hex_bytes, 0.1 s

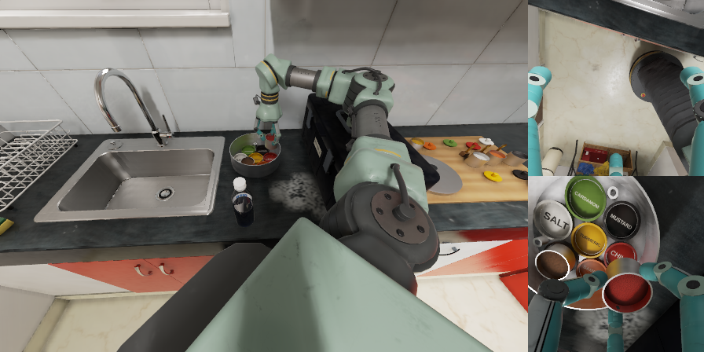R 19 425 590, 0 100 0, 100 0 5, 47, tips 0 -19 147, 33 18 148, -33 18 147. L -497 112 109, 0 100 0, 67 0 74, 142, tips 0 82 147, 71 -41 147, -71 -41 147. Base. Head -48 48. Camera 548, 0 75 67, 100 0 0

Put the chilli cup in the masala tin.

7FB7F98A6800800800C68800800800800800800800800800800800800800800800000800800800800800800800800800800800800800800
